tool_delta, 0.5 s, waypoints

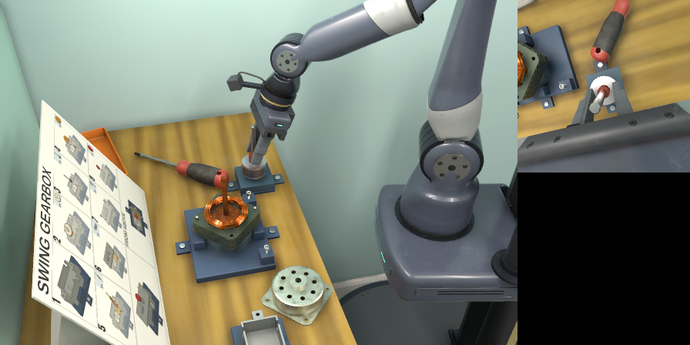R -17 709 928, -33 94 -7, -22 0 98, 30. Base. Camera 791, -1 63 77, 100 1 0

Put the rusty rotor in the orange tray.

R485489443502505498500 B500500500
